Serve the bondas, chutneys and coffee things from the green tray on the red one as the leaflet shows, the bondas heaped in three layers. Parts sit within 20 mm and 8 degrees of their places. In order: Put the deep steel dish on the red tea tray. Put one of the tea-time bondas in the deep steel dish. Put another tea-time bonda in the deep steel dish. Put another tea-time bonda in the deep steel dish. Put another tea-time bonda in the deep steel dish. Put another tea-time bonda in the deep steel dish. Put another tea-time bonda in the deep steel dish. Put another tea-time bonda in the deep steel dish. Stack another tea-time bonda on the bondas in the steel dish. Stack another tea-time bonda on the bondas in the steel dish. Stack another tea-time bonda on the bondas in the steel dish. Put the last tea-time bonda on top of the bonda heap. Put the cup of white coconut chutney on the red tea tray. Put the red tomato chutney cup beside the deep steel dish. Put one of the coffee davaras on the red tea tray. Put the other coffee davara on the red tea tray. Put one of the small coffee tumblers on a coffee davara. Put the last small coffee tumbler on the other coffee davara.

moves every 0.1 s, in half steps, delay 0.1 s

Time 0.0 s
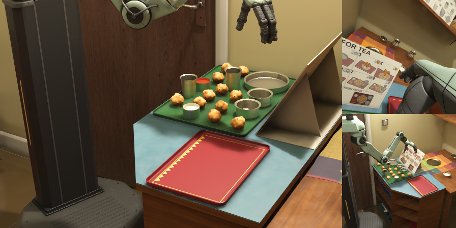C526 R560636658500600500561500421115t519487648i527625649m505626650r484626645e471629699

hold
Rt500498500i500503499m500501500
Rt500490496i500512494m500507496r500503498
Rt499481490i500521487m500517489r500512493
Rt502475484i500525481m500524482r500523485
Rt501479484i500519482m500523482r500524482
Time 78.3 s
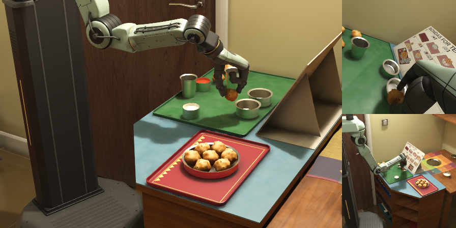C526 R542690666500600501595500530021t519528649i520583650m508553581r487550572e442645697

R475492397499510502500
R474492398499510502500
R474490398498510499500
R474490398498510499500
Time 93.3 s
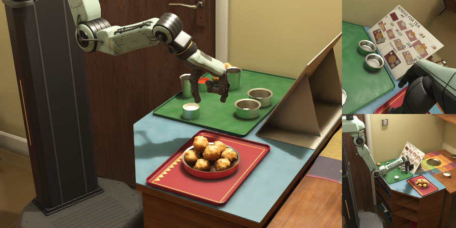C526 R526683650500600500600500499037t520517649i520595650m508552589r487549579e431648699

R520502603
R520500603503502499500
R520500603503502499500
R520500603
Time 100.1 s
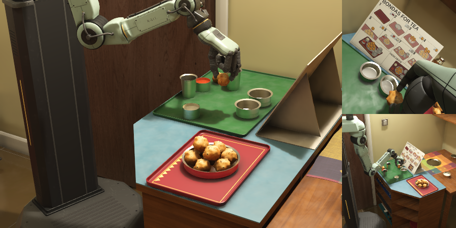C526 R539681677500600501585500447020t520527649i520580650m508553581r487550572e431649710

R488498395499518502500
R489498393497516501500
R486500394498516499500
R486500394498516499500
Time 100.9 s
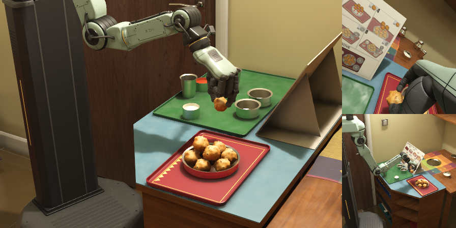C526 R533681627500600501569501427020t520527649i520580650m508553581r487550572e441644694

R488506395497512501500
R489514402497510501500
R491528422498510499500
R494542442498508499500
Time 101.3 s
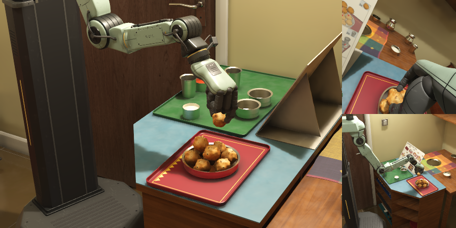C526 R530683607500600501563501422020t520527649i520580650m508553581r487550572e445640683

R498548467
R500548488
R501536498
R501524503
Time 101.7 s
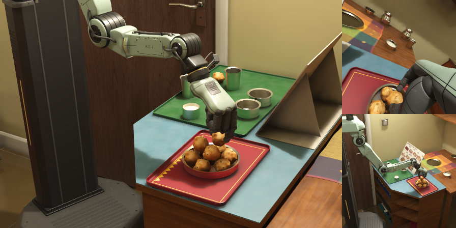C526 R530694600500600501561501421020t520527649i520580650m508553581r487550572e446638681

R501512503
hold
hold
R500502500t501502500i500498500
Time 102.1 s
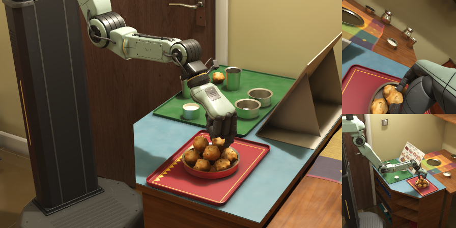C526 R530696601500600500561500421020t520527649i521580650m508553581r487550572e446639681

R500504500t500499500i500500501
R500502500i500501500
R500500500
R500496500t500499500i500501499
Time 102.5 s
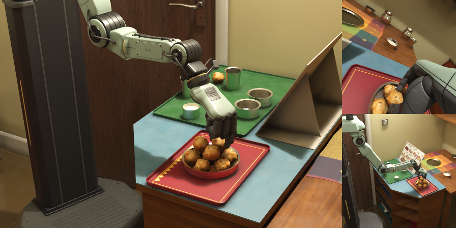C526 R530696601500600500561500421022t520526649i520582650m508553581r487550572e446639681

R500488500t500498500
R500476500t500495500i499505500
R501464507t500492500i499510500m500500503r500499504
R503454531500490500500t499492500i499511500r500499505
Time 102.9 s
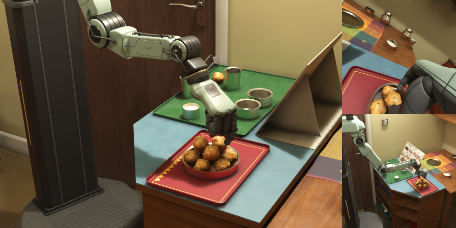C526 R530691601500600500561500421029t520521649i520587650m508553581r487550573e445639682

R504454558500478500500t500496500m500500507r500499506
R504470578500470500500t500499500m500500506
R506488588502464501500
R507500589502462501500m500500502r500500501
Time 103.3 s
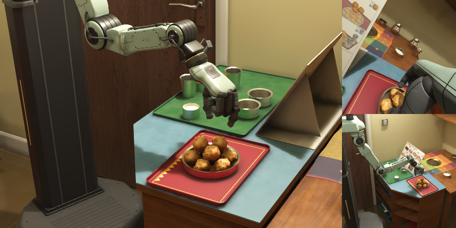C526 R531684620500600499579500438037t520517649i519594650m508552589r487549579e441643689

R508504585502462501500
R506506579503462499500
R505504576503464499500
R505504574502464501500
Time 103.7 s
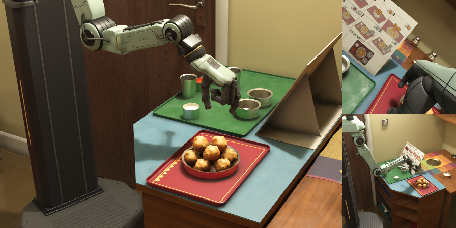C526 R532684635500600499591499459037t520517649i519594650m508552589r487549579e436646695

R506504572502462501500
R505504569503462499500
R505506569503462499500
R506504567502464501500
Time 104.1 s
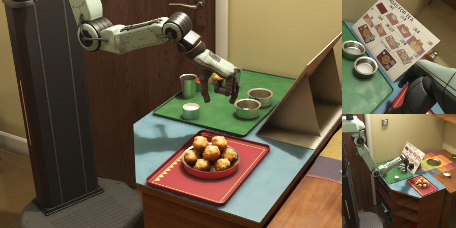C526 R533685651500600499599500487037t520517649i519594650m508552589r487549579e434647699

R505502565502464501500
R505504565503462499500
R505504565503462499500
R505504565502464501500
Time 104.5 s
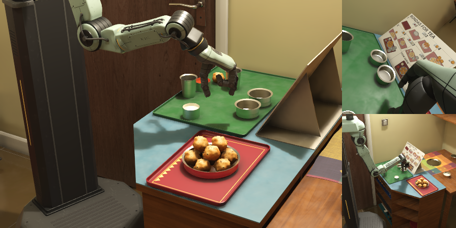C526 R534686665500600500599500516037t520517649i519594650m508552589r487549579e434648701

R504504566502464501500
R505504565502462501500
R505504565502462501500
R505504565503464499500
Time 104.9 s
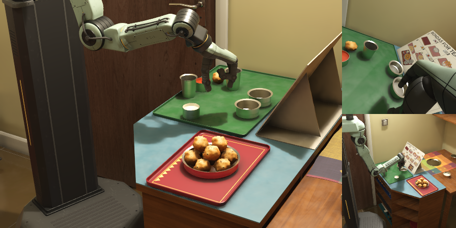C526 R535687682500600500589500546037t520517649i519594650m508552589r487549579e436647702

R505502565501464498500
R505502565500464500500
R504502566502464501500
R506504567502464501500
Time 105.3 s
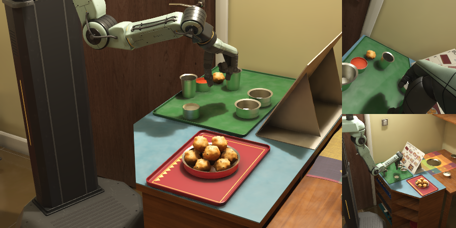C526 R536687695500600499575500566037t520517649i519594650m508552589r487549579e439647704

R506504567502464501500
R505502569502464501500
R505502574503464499500
R504504578502464501500
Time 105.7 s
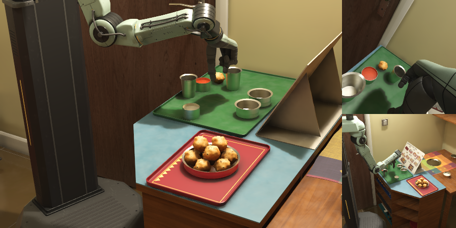C526 R537688711500600500553500585037t520517649i519594650m508552589r487549579e444645706

R506502579500464500500
R506502584500464500500
R506506588502464501500
R507508589503466499500
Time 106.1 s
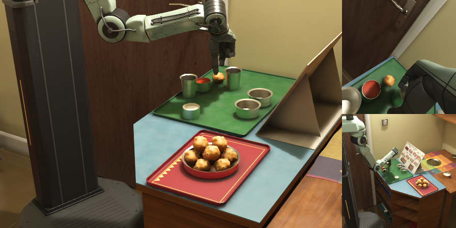C526 R538689729500600499527501596037t520517649i519594650m508552589r487549579e451643711

R507510586503470499500
R504516566502482501500
R502520542500492500500
R501512519501498498500
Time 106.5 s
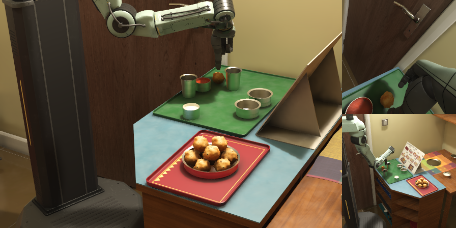C526 R539693744499600499512501599037t520517649i519594650m508552589r487549579e455641715

hold
hold
hold
R500526500t500502500i500498500
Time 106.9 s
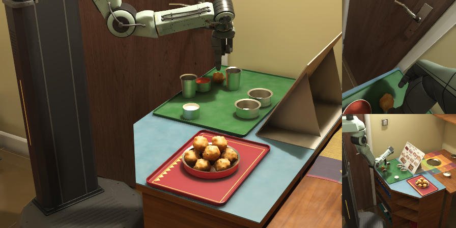C526 R539693745500600500512500599037t520517649i519594650m508552589r487549579e455641715

R499552502t500505500i500495500
R499556502
R500544500t500505500i500495500
R500526500t500504500i500495500
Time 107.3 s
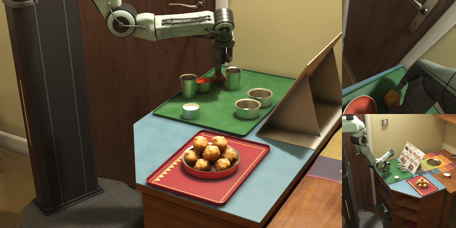C526 R539704745500600500512500599029t520522649i519589650m508552589r487549579e455641715

Rt499504500i500495500
Rt500504500i501495500
Rt500504500i501495500
Rt500501500i500499500
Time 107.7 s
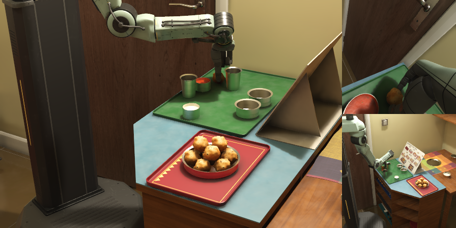C526 R539705745500600500512500599024t519525649i520585650m508552589r487549579e455641716

Rt500504499i500496499m500500498r500500498
Rm500500496r500500496
Rt500506499i500495499
Rm500500496r500500496
R500498500m500500496
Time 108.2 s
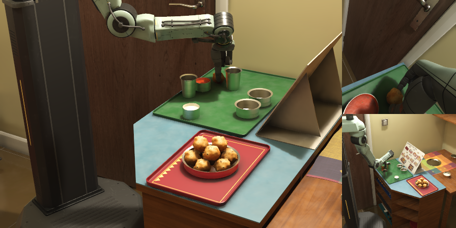C526 R539705745500600500512500599022t519527649i520584650m508552585r487549575e455641716

R500492500r500501498
R500484500t501504499m500500498r499501498
R500474500
R500466500
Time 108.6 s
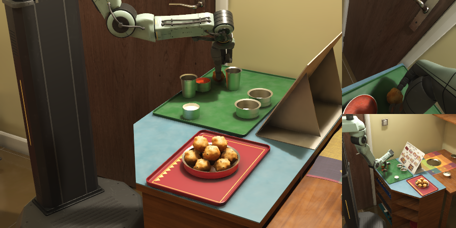C526 R539702745500600500512500599022t520527648i520584650m508552582r486550572e455641716

R500462500
R500464500
R500478500
R500492500
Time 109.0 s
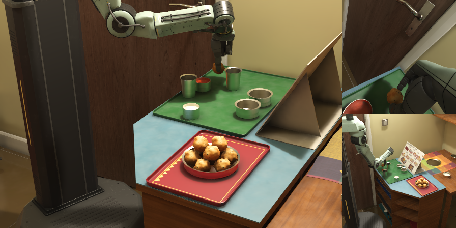C526 R539695745500600500512500599021t520528648i520584650m508552582r486550572e455641716

hold
hold
R499482497
R500462496500502500500
R499442486500506500500
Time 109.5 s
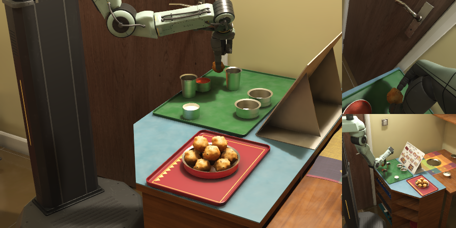C526 R539692745500600500512500599021t520528648i520584650m508552582r486550572e455641715

R495430472500510500500
R494434446500514500500
R491448422501516503500
R489470405501516503500
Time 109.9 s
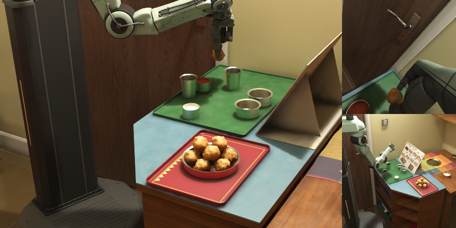C526 R538678736501600500521500598021t520528648i520584650m508552582r486550572e454642711

R489490397499516502500
R487500396499518502500
R487500396499518502500
R487500396499520502500
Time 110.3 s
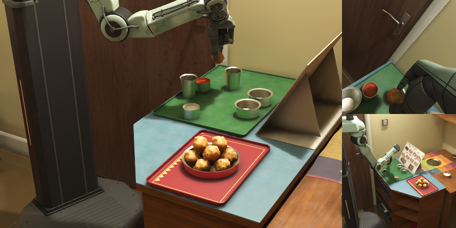C526 R536675714500600501534500594021t520528648i520583650m508552582r486550572e451642704

R488500395498520499500
R488502395498520499500
R490500396499522502500
R489500397499522502500
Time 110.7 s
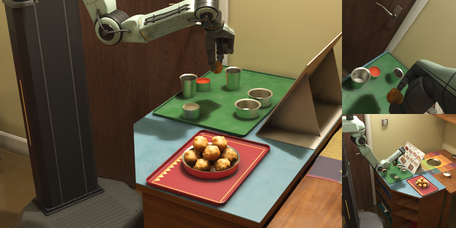C526 R533675690500600501548499588021t520528648i520583650m508552582r486550572e449642696

R487500396497520501500
R487500396497520501500
R489500397498522499500
R489500397498522499500
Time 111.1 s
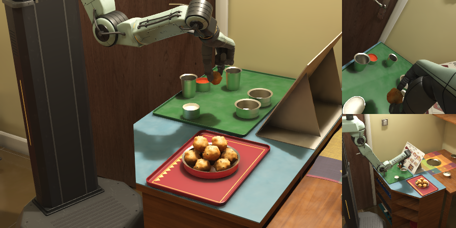C526 R530675664500600501564499577021t520528648i520583650m508552582r486550572e448640687

R489500397497520501500
R489500397499520502500
R489498397498520499500
R488498395498520499500
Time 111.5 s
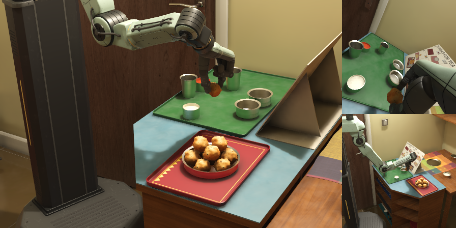C526 R528675644500600501574499568021t520528648i520583650m508552582r486550572e449635676

R487500396497518501500
R489500397497518501500
R489500397498516499500
R490502400498514499500
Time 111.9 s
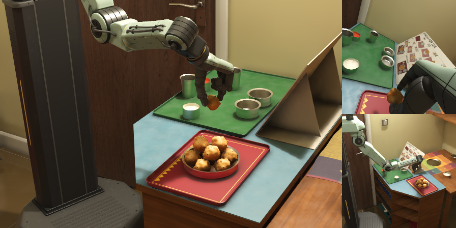C526 R526675621500600501582500557021t520528648i520583650m508552582r486550572e450627663

R488506406497514501500
R490518419497512501500
R492530436498508499500
R495538463498504499500
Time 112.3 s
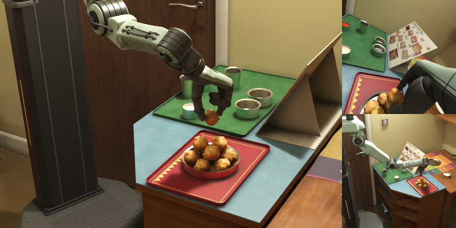C526 R523678601499600501587500549021t520528648i520583650m508552582r486550572e452616651

R500540484
R500534496
R501522498t499503500i500496500
R502510501
